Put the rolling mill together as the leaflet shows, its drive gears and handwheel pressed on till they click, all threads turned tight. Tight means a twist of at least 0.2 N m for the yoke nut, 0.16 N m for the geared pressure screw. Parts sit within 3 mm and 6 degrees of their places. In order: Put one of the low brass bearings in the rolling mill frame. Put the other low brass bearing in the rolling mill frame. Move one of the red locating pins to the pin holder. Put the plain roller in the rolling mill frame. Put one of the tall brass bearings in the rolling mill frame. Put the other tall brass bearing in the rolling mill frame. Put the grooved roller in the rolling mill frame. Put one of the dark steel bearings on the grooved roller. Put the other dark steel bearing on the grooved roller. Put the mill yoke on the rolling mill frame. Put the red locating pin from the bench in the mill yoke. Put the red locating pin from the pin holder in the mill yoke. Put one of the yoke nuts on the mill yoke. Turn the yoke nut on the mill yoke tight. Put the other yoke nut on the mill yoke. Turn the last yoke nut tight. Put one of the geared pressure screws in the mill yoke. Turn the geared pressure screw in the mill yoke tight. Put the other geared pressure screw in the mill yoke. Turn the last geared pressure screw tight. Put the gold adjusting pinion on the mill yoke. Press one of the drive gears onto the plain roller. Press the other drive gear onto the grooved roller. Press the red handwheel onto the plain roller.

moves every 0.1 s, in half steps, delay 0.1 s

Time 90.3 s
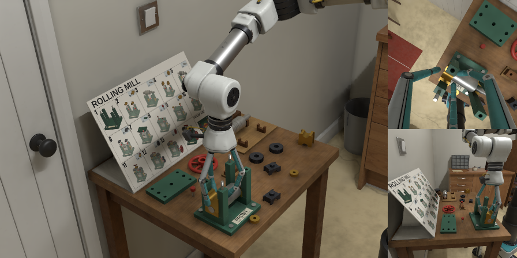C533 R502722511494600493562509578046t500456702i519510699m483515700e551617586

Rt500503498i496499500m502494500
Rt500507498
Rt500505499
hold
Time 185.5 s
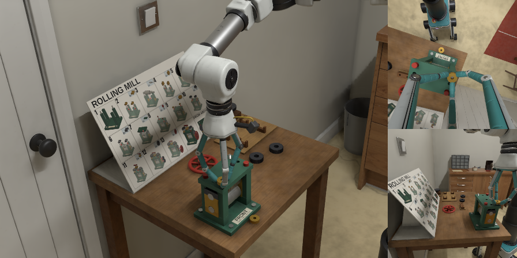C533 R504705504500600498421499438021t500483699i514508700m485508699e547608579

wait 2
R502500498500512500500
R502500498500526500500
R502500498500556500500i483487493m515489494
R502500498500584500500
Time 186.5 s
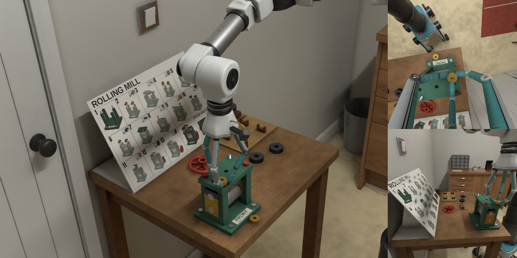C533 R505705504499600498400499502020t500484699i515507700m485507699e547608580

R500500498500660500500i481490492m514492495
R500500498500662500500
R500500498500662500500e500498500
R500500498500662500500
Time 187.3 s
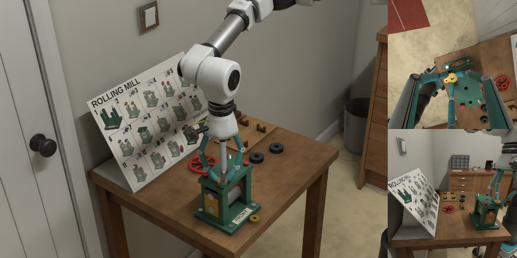C533 R505705504499600500507500600020t500483699i514508699m485506699e547608579

R502500500502662500500
R502500500502662500500e498500496
R502500500502662500500
R502500500500662500500
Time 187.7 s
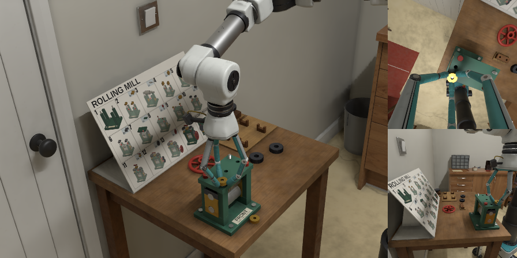C533 R505705504500600501581500559020t500483699i514507699m485507699e547608578

R502500500500662500500m517494494
R502500500500664500500
R502500498500664500500
R502500498500662500500
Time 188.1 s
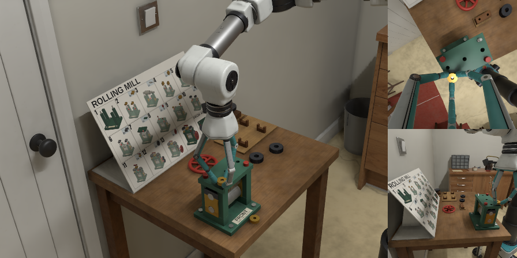C533 R505705504500600501594500466020t500484699i514508699m485507699e547609578

R502500498500662498500e500502500
R502500498500662498500
R502500498500662498500
R502500498500656500500
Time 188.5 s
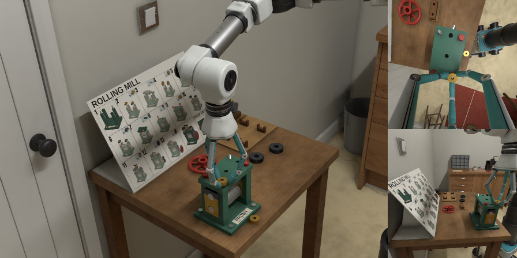C533 R504705504501600500534499406020t500484699i515508700m485507699e547609579

R504500498500626500500
R504500498500588500500
R502500496500550500500
hold
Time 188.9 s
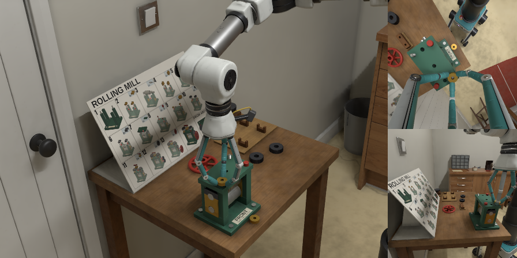C533 R504705504501600499471499404020t500484699i515508700m486508699e547610579

hold
hold
Rt501512496i480490492m516493494
hold
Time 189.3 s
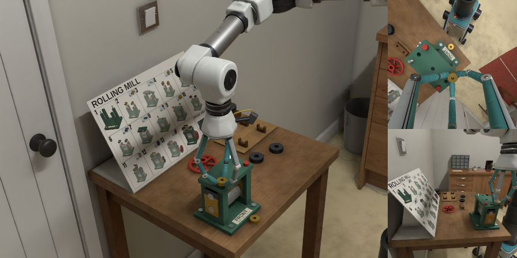C533 R504705504501600499464499407020t500484699i515507700m486508699e547610579

Rt501509497i485493494m512495496
R502500496500496500500t500503499i495497498m504498499
R502500496500494500500t500499500i501500500m499500500
R504500496500488500500t500499500m499501500
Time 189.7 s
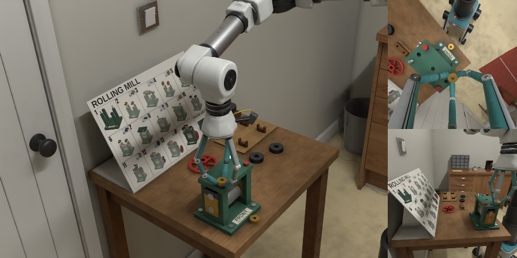C533 R504705504501600499464499407022t500484699i516508700m485508699e547610579

R504500496500478500500t500498500i501501500m499501500
R502498496500454500500t500498500i502501500m499501500
R502496496500426502500t500495500i505503500m496503500
R502496496500392502500i504503500m495503500
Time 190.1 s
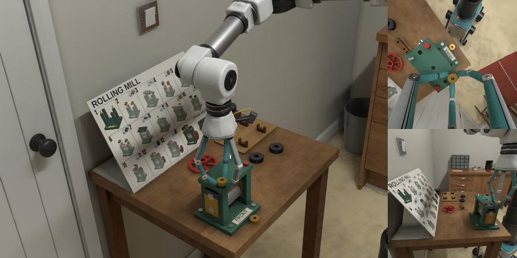C533 R505706504501600499479499402027t500481699i518509700m483509699e547610579

R502494498500366502500t500496500i502502500m497502500
R502496498502348502500
R502496498502340502500
R502496498502336502500t500500501
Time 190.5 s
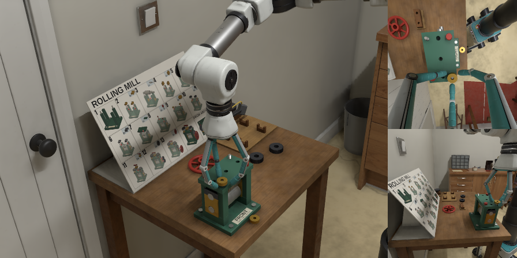C533 R505705504501600500547499412036t500476699i521512700m479512699e547609579

R502496498500336502500
R502498498500336500500e500496500
R500498498500336500500
R500498496500334500500
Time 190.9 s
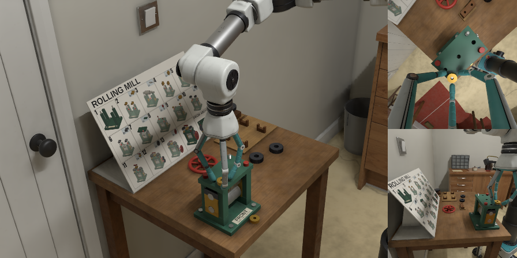C533 R505705505500600500598500480036t500476700i521512700m479512699e547609579

R500498496500334500500
R502498496500334500500
R502498498500336500500
R502498498500336500500
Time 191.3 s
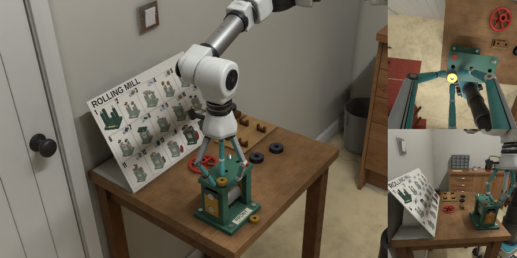C533 R505705504500600500577500564036t500476700i521512700m479512699e547608579

R502498498500336500500
R502498498500336500500
R502498498500334500500e498494498
R502498496500334500500
